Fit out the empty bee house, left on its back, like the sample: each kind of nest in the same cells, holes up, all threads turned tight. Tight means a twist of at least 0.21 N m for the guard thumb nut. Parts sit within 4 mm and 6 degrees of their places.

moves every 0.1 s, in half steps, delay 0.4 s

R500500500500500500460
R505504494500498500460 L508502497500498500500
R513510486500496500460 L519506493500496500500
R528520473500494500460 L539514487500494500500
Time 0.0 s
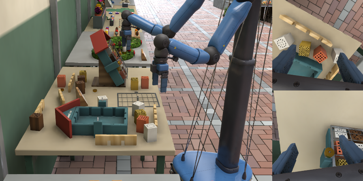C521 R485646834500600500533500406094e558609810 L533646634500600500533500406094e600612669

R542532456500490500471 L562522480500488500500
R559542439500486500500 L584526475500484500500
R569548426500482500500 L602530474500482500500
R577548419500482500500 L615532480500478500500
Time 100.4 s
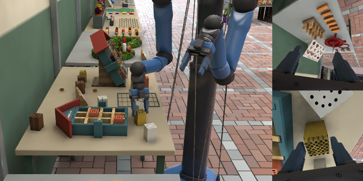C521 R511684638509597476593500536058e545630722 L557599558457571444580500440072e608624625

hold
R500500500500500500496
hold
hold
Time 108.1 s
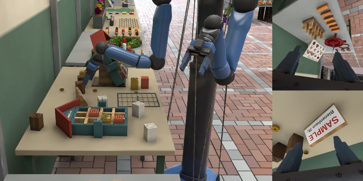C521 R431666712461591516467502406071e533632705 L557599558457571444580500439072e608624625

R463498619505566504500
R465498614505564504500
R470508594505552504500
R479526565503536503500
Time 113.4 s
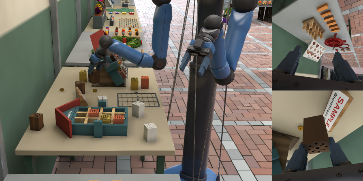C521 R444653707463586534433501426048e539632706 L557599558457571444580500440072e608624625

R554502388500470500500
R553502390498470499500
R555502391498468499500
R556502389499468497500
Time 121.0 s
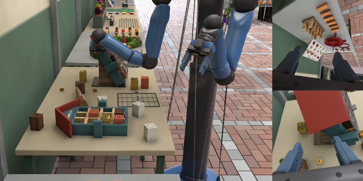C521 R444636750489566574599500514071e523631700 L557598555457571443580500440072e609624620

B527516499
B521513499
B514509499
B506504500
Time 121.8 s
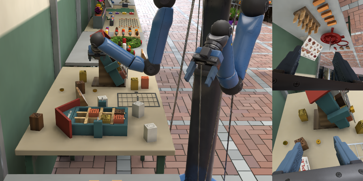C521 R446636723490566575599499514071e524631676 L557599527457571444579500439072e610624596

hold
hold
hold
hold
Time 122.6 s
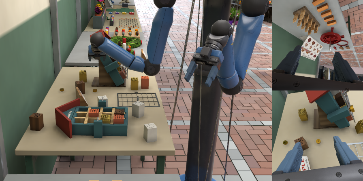C521 R446636723490566575599500514071e524631676 L558599527457571444579500439072e610624595

R501532498e500534500 L501534498e500534500
R500544500e502540501 L500544500e503542503
R500552500e504542500 L500550500e506544507
R500548500e503540499 L499546502e504544506
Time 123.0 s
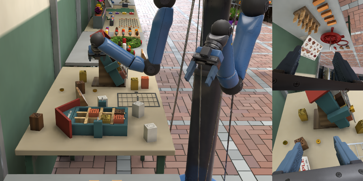C521 R446637724490566575599500514071e524633676 L558600528457571444579500439072e610626596

R500540500e500540500 L499538502e500540500
R502538501e500540500 L500538500e498540499
R502538501e500540500 L501538498e499540497
R500538500e500540500 L501540498e500540500
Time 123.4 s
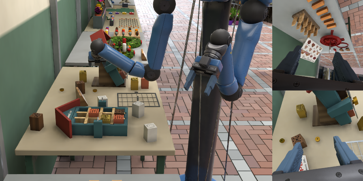C521 R446648724490566575599500514071e525642676 L558610528457571444579500439072e611636597

R500536500e498540499 L500538500e498538499
R500530500e496540500 L501528503e494536493
R500514500e494526499 L501512503e493522490
L500502500
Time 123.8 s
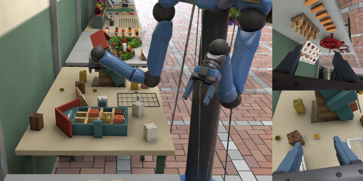C521 R446657724490566575599500514071e525651676 L558619528457571444579500439072e611645597

hold
hold
hold
R492502512
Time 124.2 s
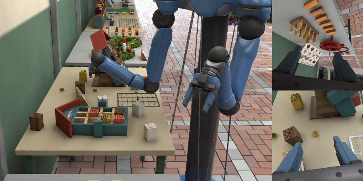C521 R446662724490566575599499514071e524657676 L558624528457571444579500439072e610650595

R480502524
R464502540
R447504557
R432506576
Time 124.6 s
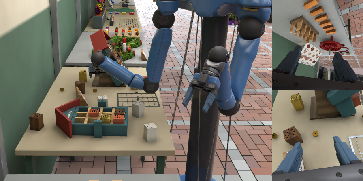C521 R446661724490566575599500514071e524657676 L558624528457571444579500439072e610649595

R426506589
R429506597
R433504601
R443504608
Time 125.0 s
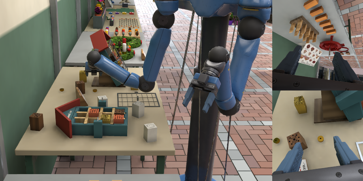C521 R438662732490566575599499514071e516655678 L558624528457571444579500439072e610650595

R454504613
R465504618
R476506619
R482506615
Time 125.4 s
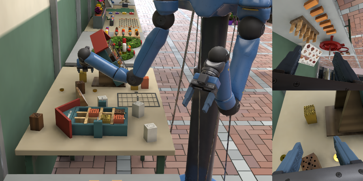C521 R421664757490566575599499513071e497647690 L558624528457571444579500439072e610650595

R484508605
R490520579
R494534550
R497536525
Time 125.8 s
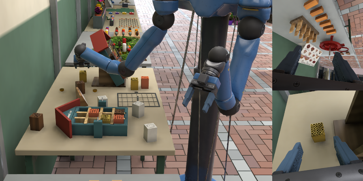C521 R414665783490566574599499513071e488638703 L558624528457571444579500439072e610650595

R498528508
R500514500
hold
hold
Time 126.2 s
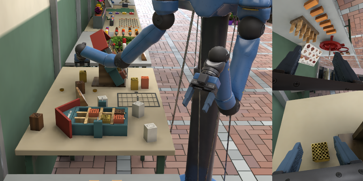C521 R412671799490566574599499514071e484631711 L558624528457571444579500439072e610650595

hold
hold
hold
R499500502
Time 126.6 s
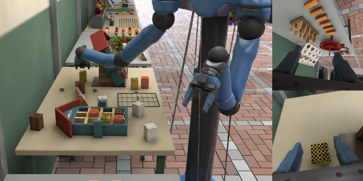C521 R412673799490566575599500514071e484631711 L558624528457571444579500439072e610650595

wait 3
R502506501501500503496
R503516499
R503526499500502500500
R500532500
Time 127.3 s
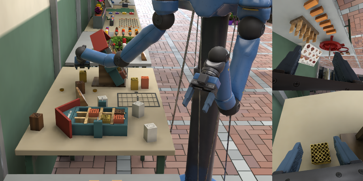C521 R411674799490566575599500514071e484631711 L558624528457571444579500439072e610650595

R498528499500500500496
R500520500 L500500500
R500510500500500500497
R500504500
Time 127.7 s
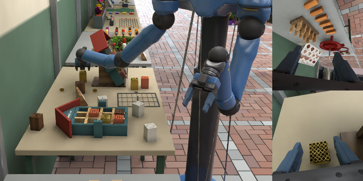C521 R412677799490565575599500513067e484631711 L558624528457571444579500439072e610650595

R501502498500500500496
hold
R500502500500500500496
hold
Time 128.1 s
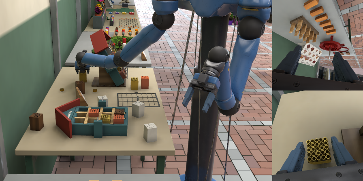C521 R412682799490565575599500513060e483630711 L558624528457571444579500439072e610650595

R500500500500500500496
hold
R500500500500500500496
hold
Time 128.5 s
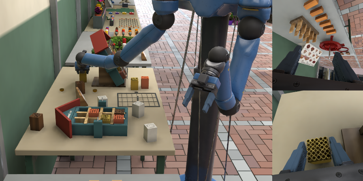C521 R412682799490565575599500513053e483630711 L558624528457571444579500439072e610650595

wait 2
R500496500 L500496500
R500486500e500486500 L500484500e500486500
R500470500e500468500 L500470500e502470501
R502456501e500460500 L500458500e498458499
R502446501e503462499 L502448501e494454493
R502450501e503462499 L502450501e494456493
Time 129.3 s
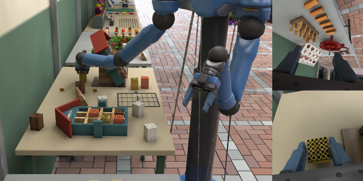C521 R412682799490565575599500513052e483630711 L558624528457571444579500439072e610649595

R500458500e500460500 L500458500e500460500
R500462500e500460500 L500462500e502460501
R500460500e500460500 L500462500e502460501
R500460500e500460500 L500460500e500460500
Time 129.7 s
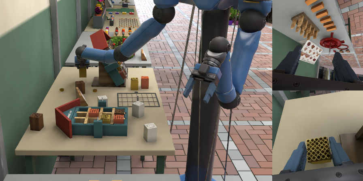C521 R412671799490565575599500513052e483623711 L558613528457571444579500439072e609641594

R500462500e500460500 L501462498e502460501
R500466500e500460500 L503468499e504464506
R500478500e499464502 L502480501e508472510
hold
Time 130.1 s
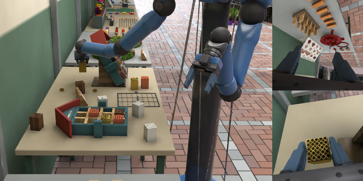C521 R412661799490565575599500513052e483612711 L557603528457571444579500439072e609630594

hold
hold
hold
hold
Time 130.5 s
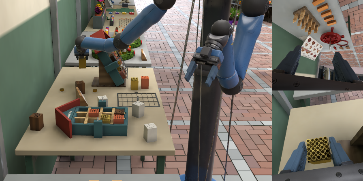C521 R412657799490565575599500513052e483604711 L558599528457571444579500439072e610624596

R503492495
R503486484500496500500
R505490460500490500500 L500498500
R509496434500484500500
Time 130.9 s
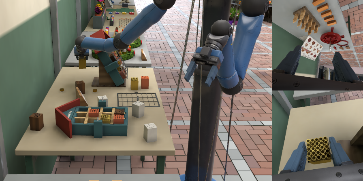C521 R411657799490565575599500513052e483605711 L558599528457571444579500439072e610624595

R510500408500476500500 L501500498
R514500390502472501500
R515498381502470501500
R513498381500470500500
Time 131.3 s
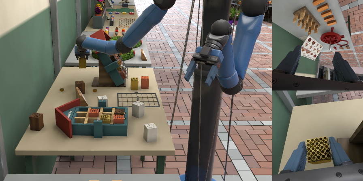C521 R413655790484566574598500520052e490613704 L557599528457571444579500439072e610624595

R514500379500470500500
R512502378500470500500
R512502378500468500500
R512502378500468500500
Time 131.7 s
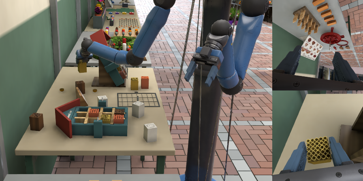C521 R416655764468565569591500542052e506625690 L558599528457571444579500439072e610624595

R514500379500470500500
R514500379498470499500
R513502376498468499500
R513502376500468500500
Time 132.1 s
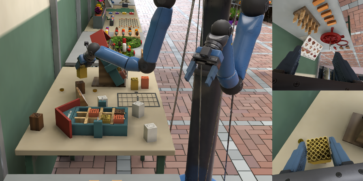C521 R418655741454565561580500560052e518630681 L558599528457571444579500439072e610624595

R513502376500470500500
R514502374500470500500
R516502375498468499500
R516502375498468499500
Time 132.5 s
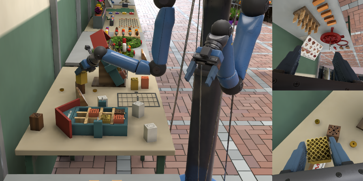C521 R422655713442565548564500577052e532632676 L558599528457571444579500439072e610624595

R514502374500468500500
R514500374500468500500
R516502375498470499500
R517502373498470499500
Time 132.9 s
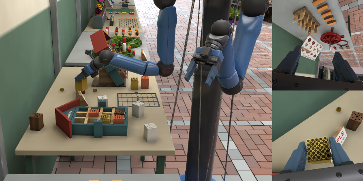C521 R426655682431565532542500591052e544632676 L558599528457571444579500439072e610624595

R516502375498468499500
R515502381498470499500
R513504400500476500500
R510508425500482500500
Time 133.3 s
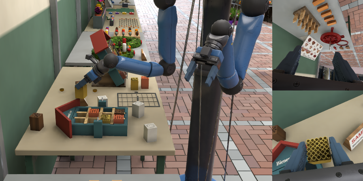C521 R430655654426565515520499598052e544632678 L558599528457571444579500439072e610624595

R504514458498488499500
R501518483
R500510496
hold
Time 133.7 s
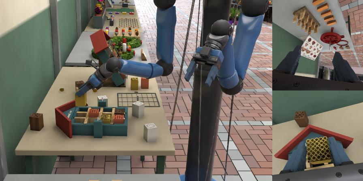C521 R433655634424565502503499600052e542632678 L558599528457571444579500439072e610624595

R500500500
hold
R500502500
R500510500
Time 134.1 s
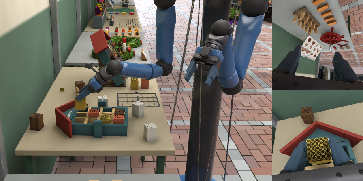C521 R433658630425566499499500600052e541632678 L558599528457571444579500439072e610624595

R498522499
R498532499
R500536500
R502530501
R502524501
